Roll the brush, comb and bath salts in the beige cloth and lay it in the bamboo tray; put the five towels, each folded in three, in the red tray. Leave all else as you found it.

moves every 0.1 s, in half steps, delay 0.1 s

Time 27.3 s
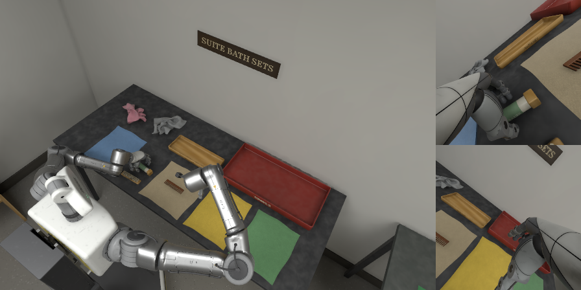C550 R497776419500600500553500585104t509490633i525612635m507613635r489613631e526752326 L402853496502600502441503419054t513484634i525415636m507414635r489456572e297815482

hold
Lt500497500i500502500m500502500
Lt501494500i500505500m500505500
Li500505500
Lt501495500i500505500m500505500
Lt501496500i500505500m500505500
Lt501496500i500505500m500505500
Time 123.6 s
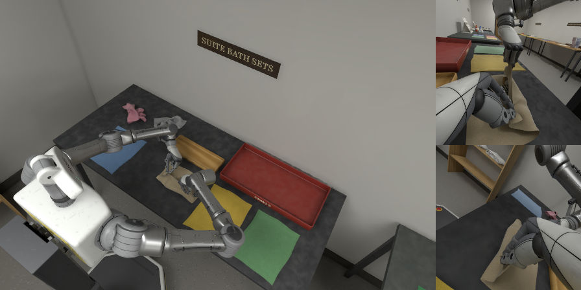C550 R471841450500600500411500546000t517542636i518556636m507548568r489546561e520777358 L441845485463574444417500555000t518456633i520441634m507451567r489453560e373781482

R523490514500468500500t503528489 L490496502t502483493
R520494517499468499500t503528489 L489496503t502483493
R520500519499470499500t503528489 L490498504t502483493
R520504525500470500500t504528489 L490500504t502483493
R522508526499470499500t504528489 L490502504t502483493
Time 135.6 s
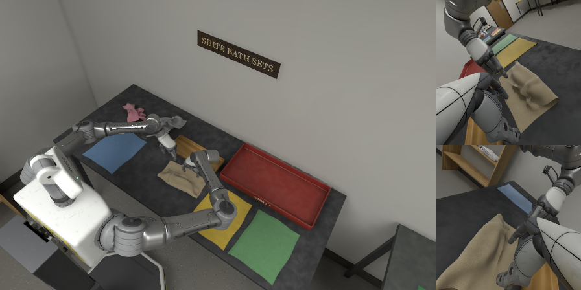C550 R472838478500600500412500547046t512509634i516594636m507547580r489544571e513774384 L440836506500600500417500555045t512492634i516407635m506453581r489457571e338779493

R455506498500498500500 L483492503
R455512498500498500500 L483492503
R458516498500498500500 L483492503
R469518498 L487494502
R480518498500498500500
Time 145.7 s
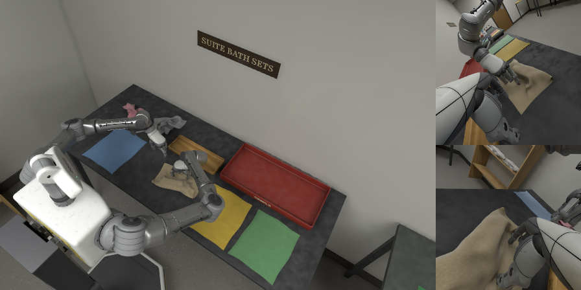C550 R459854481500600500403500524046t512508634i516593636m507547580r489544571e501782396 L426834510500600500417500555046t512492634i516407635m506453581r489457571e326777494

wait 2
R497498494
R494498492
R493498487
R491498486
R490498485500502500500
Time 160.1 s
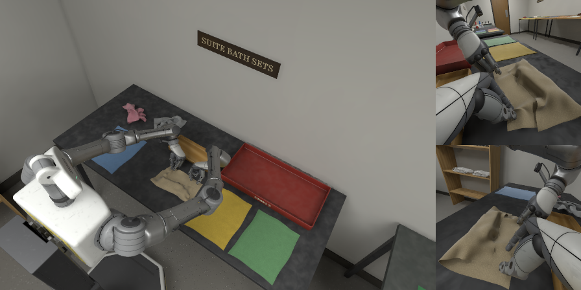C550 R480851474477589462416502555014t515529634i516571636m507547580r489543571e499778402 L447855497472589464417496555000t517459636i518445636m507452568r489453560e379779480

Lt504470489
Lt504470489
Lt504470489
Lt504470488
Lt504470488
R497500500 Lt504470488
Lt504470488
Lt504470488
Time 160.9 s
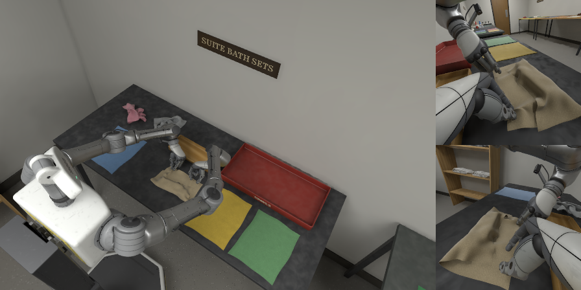C550 R480850474476589461416501555014t515529634i516571636m507547580r489543571e499777402 L447855497472589464417496555000t517459636i518444636m507452568r489453560e379779480

Lt504470489
Lt504470489
Lt504470488
Lt504470488
Rt500497500i500504500 Lt504470488
R497498497501500499500t499493500i500507500 Lt504470488
R496500499t499491500i500510500 Lt504470488
R494500500503500497500t498489500i500511500 Lt504470488
R492500500504500496500t498489500i500511500 Lt504470489
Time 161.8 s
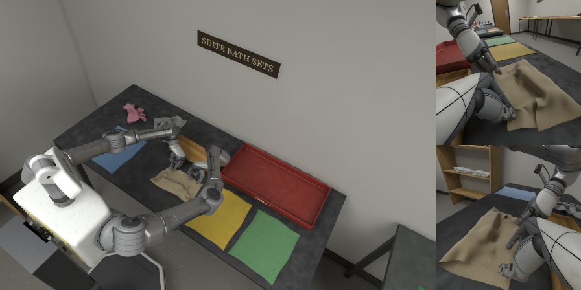C550 R479850474477590462416502554023t514523634i516578636m507547580r489543571e499777402 L447855497472589464417496555000t517459636i518444636m507452568r489453560e379779480

R493500499506500494500t498489500i500511500 Lt504470489
R493500499506500494500t498489500i500511500 Lt504470489
R492500500507498496500 Lt504470488
R489500500506498497500 Lt504470488
R492500500504500496500 Lt504470488
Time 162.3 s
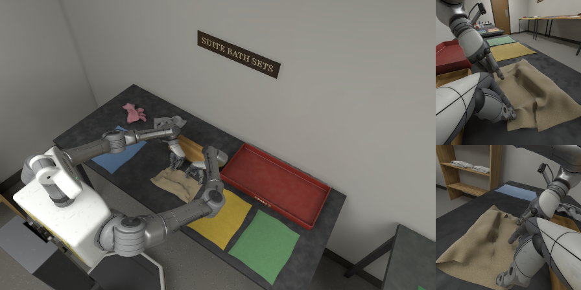C550 R478851475481592466416503554048t511507634i516595636m507547580r489543571e502778399 L447855497472589464417496555000t517459636i518444636m507452568r489453560e379779480

R492500500506500494500 Lt504471488
R492500500506500494500 Lt504471488
R492502500504500496500 Lt504470489
R492502500506500497500 Lt504470489
Lt504470489
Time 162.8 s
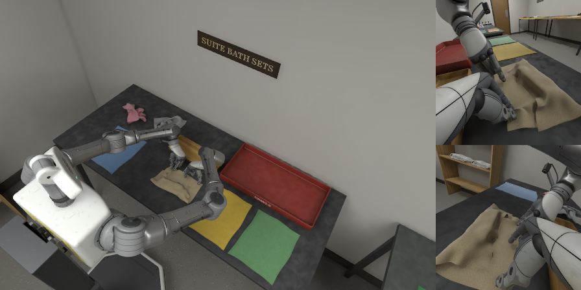C550 R476851475485594470416504554050t511506634i516596636m507547580r489543571e503778396 L447855497472589464417496555000t517459636i518445636m507452568r489453560e379779480

R497500497501500499500 Lt504470488
R499498499 Lt504470488
Lt504470488
Lt504470488
Lt504470488
Lt504470488
Rt500498500i500501500 Lt504470488
R501500499t500501500i500498500 Lt504470488
Rt501505500i500496500 Lt504470488
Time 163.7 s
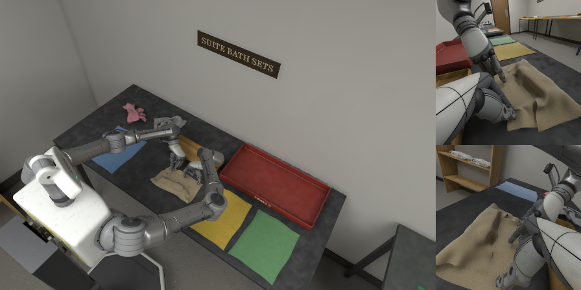C550 R475851476486595472416504554050t511505634i516596636m507547580r489543571e504778395 L447855497472589464417496555000t517459636i518444636m507452568r489453560e379779480

R504500498t501508500 Lt504470488
R508500497t501503500i500496500 Lt504470488
R510500496503500500500t501502500i500496500 Lt504470488
R510500496t500499500i500499500 Lt504470488
R507498498501500501500t500506500i500494500m500500498r500500499 Lt504470488
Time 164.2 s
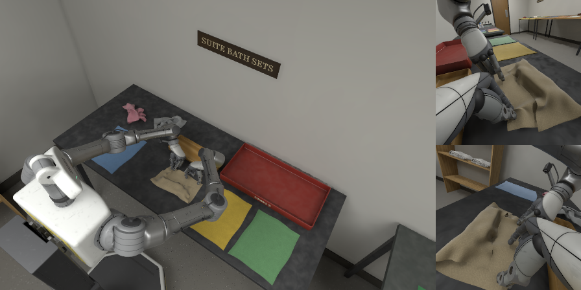C550 R477852475486595472416504554042t512511634i516591636m507547580r489543571e504779395 L447855497472589464417496555000t517459636i518444636m507452568r489453560e379779480

R504498498t500499500i500499500m500499500r500500499 Lt504470488
R501498499t500502500r499500500 Lt504470488
Rt500505499i500494499m499500500r500500499 Lt504470488
Rt500501500i500501500m500501500r500500501 Lt504470489
Lt504470488
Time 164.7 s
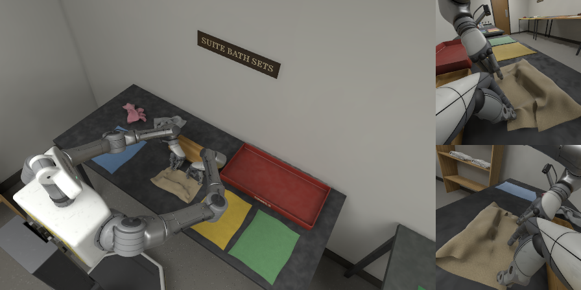C550 R478852475486595473416503554037t512514634i516587636m507547580r489543571e504779394 L447855497472589464417496555000t517459636i518444636m507452568r489453560e379779480

Ri500504500m500500501 Lt504470488
R499502499t500499500 Lt504470488
R499508499 Lt504470488
R499514499 Lt504470488
R500516500e489502512 Lt504470488
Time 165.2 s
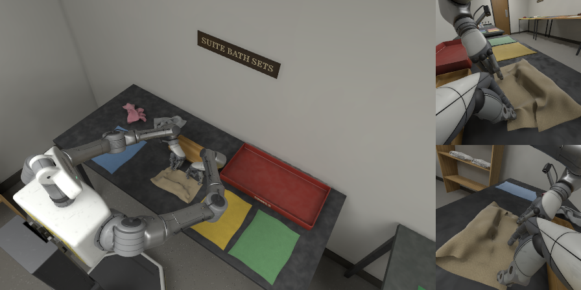C550 R478852475486595473416503554039t512513634i516588635m506547581r489543572e504779395 L447855497472589464417496555000t517459636i518444636m507452568r489453560e379779480

R500514500 Lt504470488
R500512500 Lt504470488
R499510499 Lt504470488
Lt504470489
Lt504470489
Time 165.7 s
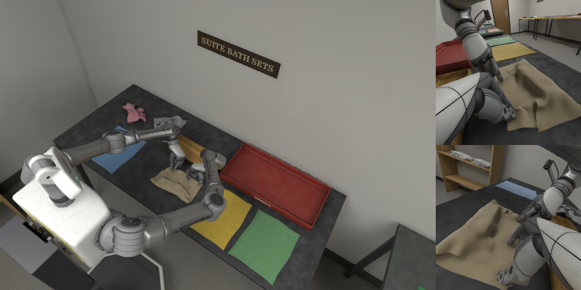C550 R478855475485595473416502554038t512513634i517588635m506547581r489543572e503779396 L447855497472589464417497555000t517459636i518444636m507452568r489453560e379779480

Ri498501501 Lt504470488
Rt500499500 Lt504470488
Rt500502500i499497500 Lt504471488
R497510497t500503500i499495500 Lt504471488
R496510499 Lt504470489
R494510500 Lt504470489
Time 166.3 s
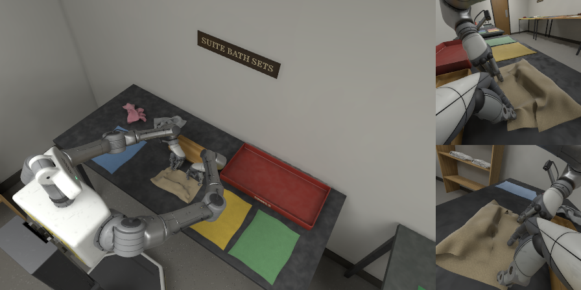C550 R478855475485595474416502554037t512513634i517586636m506547581r489543572e503780396 L447855497472589464417497555000t517459636i518445636m507452568r489453560e379779480

Ri499495500 Lt504470489
R496510499t500502500i499495500 Lt504470488
Rt500503500i499495500 Lt504471488
R496510499i499495500 Lt504470488
Rt500504500i499495500 Lt504471489
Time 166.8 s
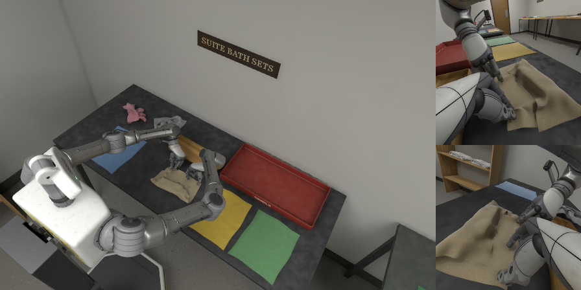C550 R477855476485595474416502554034t513515634i517582636m506547581r489543572e502780396 L447855497472589464417497555000t517459636i518444636m507452568r489453560e379779480

R497512497i499494500 Lt504470489
R497512497t501505500 Lt504470489
R497512497t501505500i500494500 Lt504470488
R499512499t501505500i500494500 Lt504471488
R499512499t501505500i500494500 Lt504471488
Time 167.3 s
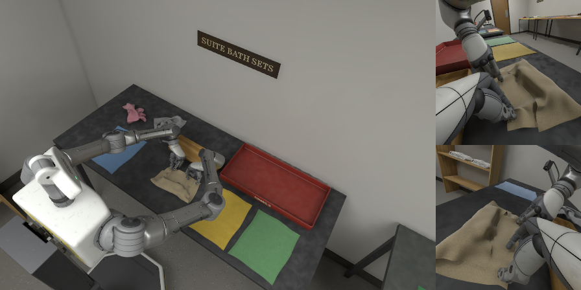C550 R476855477485595474416501554027t513518634i517577636m506547580r489543572e502780397 L447855497473589464417497555000t517459636i518444636m507452568r489453560e379779480

R497512497t501505500i499494500 Lt504471489
Rt501505500i499494500 Lt504470489
R498512496t501505500i500493500 Lt504470489
R498512496t501505500i500493499 Lt504470489
R497512497t501505500i500498499 Lt504471488
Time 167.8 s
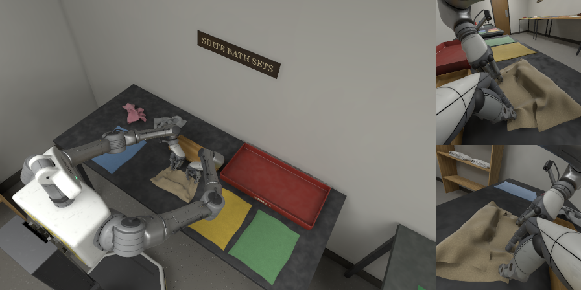C550 R475855477485595474416501554017t514525634i517571636m507547580r489543572e501780397 L447855497473589464417497555000t517459636i518444636m507452568r489453560e379779480

Rt501505500i499500499 Lt504471488
R498512496t501505500 Lt504471488
Rt501506500 Lt504470489
Rt501506500i499501500 Lt504470489
Rt501507499 Lt504470489
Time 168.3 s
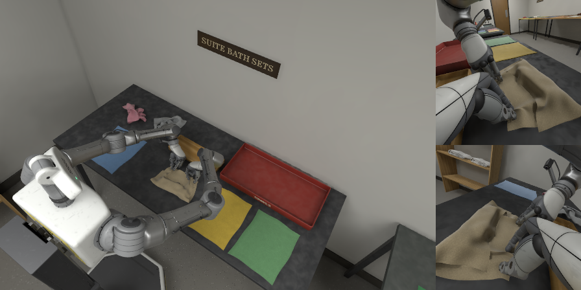C550 R475855478486595473416503554013t515529635i517569635m507547581r489543572e501780398 L447855497472589464417497555000t517459636i518444636m507452568r489453560e379779480

Rt502508499 Lt504470488
Lt504470488
Rt501505500 Lt504470488
Rt501504500 Lt504471488
Rt501504500 Lt504471488
Rt501505500 Lt504470489
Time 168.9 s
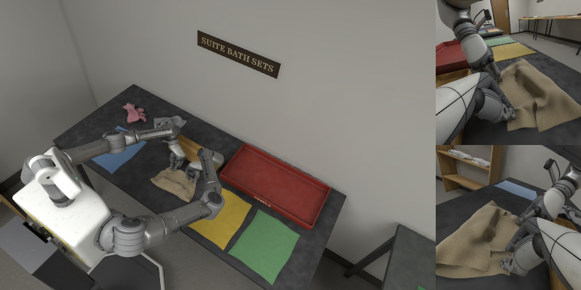C550 R475855478486595473416503554006t516536635i516569635m507547581r489543572e501780398 L447855497472589464417497555000t517459636i518444636m507452568r489453560e379779480

Rt501506500 Lt504470489
Ri500501500 Lt504470489
Rt501508499 Lt504470488
Rt502508499 Lt504470488
Rt502508499i500501500 Lt504470488
R494510497t502508499 Lt504471488
Rt501508499 Lt504471488
R494508497t501508499 Lt504470489
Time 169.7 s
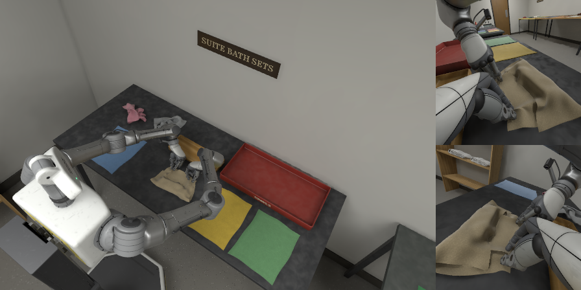C550 R475855478486595473416503554001t517542635i517571635m507547581r489543572e501780398 L447855497472589464417497555000t517459636i518444636m507452568r489453560e379779480

Rt501507498i500497500m500500499r500500499 L494506494t504470489
R496506496t502516494i502486497m500500497r500500497 Lt504470489
R496504496t503525488i503477492m500500496 Lt504470488
Rt503526487i504474489r500500497 Lt504471488
Rt503524488m500500497r500500497 Lt504471488
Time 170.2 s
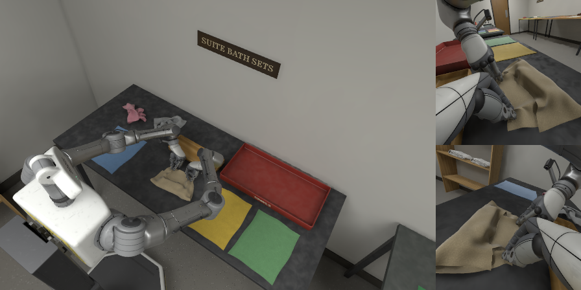C550 R475855478486595473416503554000t519551633i517568635m507547578r489543569e501780398 L447855497472589464417497555000t517459636i518444636m507452568r489453560e379779480

Rt502523488m500500497r500500497 Lt504471489
Rt502523488m500500497r500500497 Lt504470489
Rt502523488m500500497r500501497 Lt504470489
Rt502523488i504475490m500500497r500501497 Lt504470489
Rt502523488m500500497r500501497 Lt504471488
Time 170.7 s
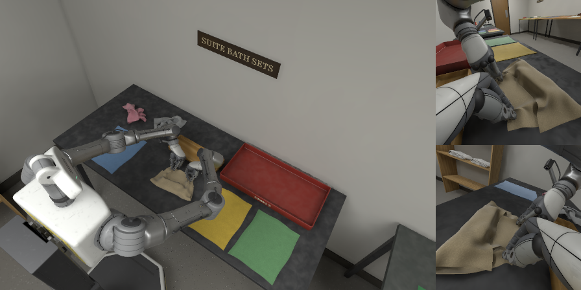C550 R474855478486595473416502554000t519552633i517567635m507548574r489544565e501780398 L447855497473589464417497555000t517459636i518444636m507452568r489453560e379779480

Rt502523488m500500497r500501497 Lt504471488
Rt502523488m500500497 Lt504471488
Rt502523488m500501497r500501499 Lt504471489
Rt502523488r500501499 Lt504470489
Rt502523488 Lt504470489
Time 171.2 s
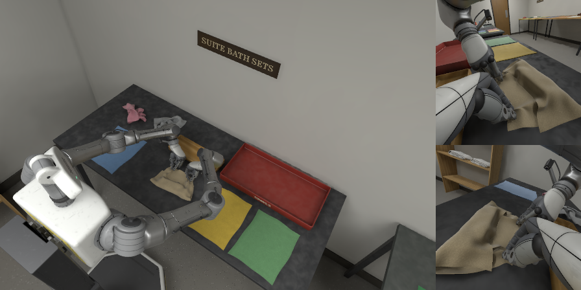C550 R475855478485595473416502554000t519552633i516567635m507548569r489545561e501780398 L447855497473589464417497555000t517459636i518444636m507452568r489453560e379779480

Rt502523488 Lt504470489
Rt502523488 Lt504471488
Rt502523488 Lt504471488
R501502496t502523488 Lt504471488
R500500494501500499500t502523488 L494502494501500499500t504471489
R498498496503500497500t502523488 L493498493503500497500t504470489
R498494496504500498500t502523488 L493494493503500494500t504470489
R497490494506502497500t502523488 L491488495504498493500t504471489
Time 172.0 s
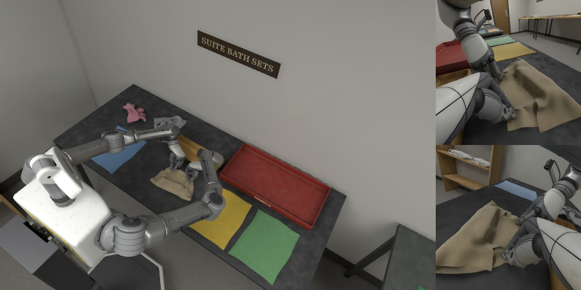C550 R475855477486596474416502554000t519552633i517567635m507549568r489546560e502780397 L447855496473590465417497556000t517459636i518444636m507452568r489453560e376780481

R496486493507502496500t502523488 L491482492506498494500t504471489
R496484490508500497500t502519491i504479492 L490480490507500493500t504471489
R494482489510500496500t502522489i504477491 L488478489508500491500t504471489
R493482487511500494500t502523488i504475490 L488478489511500488500t504471489
R493482487514500494500t502523488 L487478488512500487500t504471489
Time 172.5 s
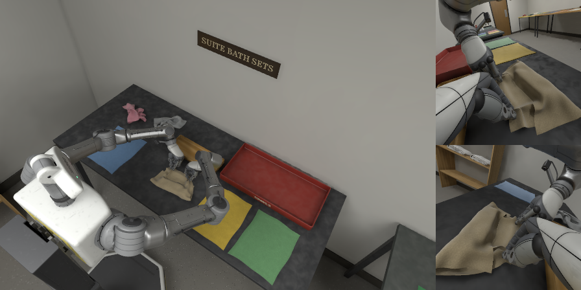C550 R474852476489597481416501554000t519552633i517567635m507549568r489546560e507779391 L446851495479593470417498555000t517458636i518444636m507452568r489453560e363783486

R490482485517502491500t502523488e523492467 L484478485515498487500t504471489
R488482480520502488500t502523488 L484478482521498484500t504471489
R485482478521500487500t502523488 L481480479522500483500t504471489e434502511
R485482475521500487500t502523488 L478480474522500483500t504471489
R485484475521500487500t502523488 L477482472525500482500t504471489
